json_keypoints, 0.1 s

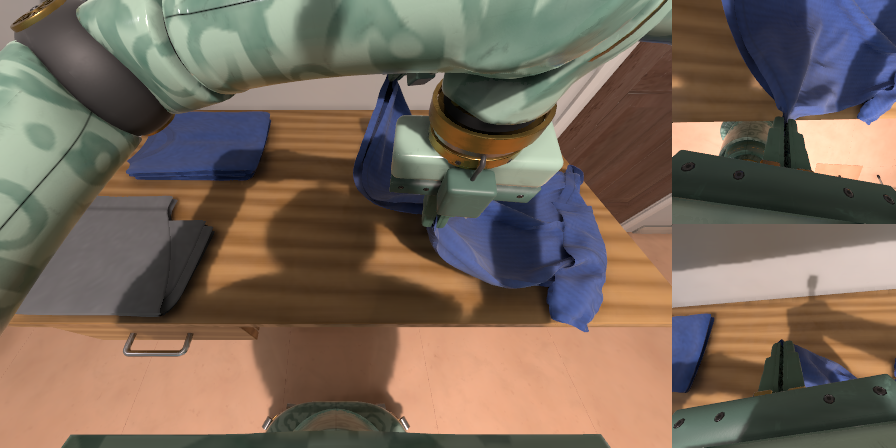R 720 -116 998, 74 15 -65, 20 -98 0, 2. L 383 -116 985, 15 -13 -98, -20 -97 10, 3. Base. Head 0 54. Camera 209 0 1210, 58 0 -81, 0 -100 0
{"right": {"points": [630.9, -134.2, 1076.4, 717.8, -105.7, 998.0, 722.1, -127.2, 998.0]}, "left": {"points": [365.1, -100.5, 1102.6, 380.3, -127.0, 986.0, 385.0, -104.3, 983.7]}, "base": [0.0, 0.0, 0.000], "head": [-0.001, 0.948]}

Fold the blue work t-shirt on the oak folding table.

{"right": {"points": [631.1, -134.4, 1076.4, 718.3, -106.8, 998.1, 722.2, -126.4, 998.1]}, "left": {"points": [364.9, -100.8, 1102.7, 380.3, -126.5, 986.0, 384.6, -105.4, 984.0]}, "base": [0.0, -18.9, 0.000], "head": [-0.001, 0.946]}
